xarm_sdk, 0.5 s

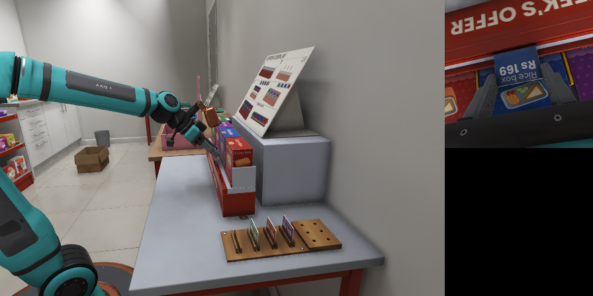R 470 281 136, 70 16 -70, -22 98 0, 59. Camera 563 -544 399, -8 95 -29, 100 7 -2
arm.set_servo_cartesian([469.7, 280.8, 135.6, -179.8, 45.5, -167.1])
arm.set_gripper_position(457)

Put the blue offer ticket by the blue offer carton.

arm.set_servo_cartesian([469.9, 281.4, 115.9, -179.8, 46.1, -167.1])
arm.set_gripper_position(412)
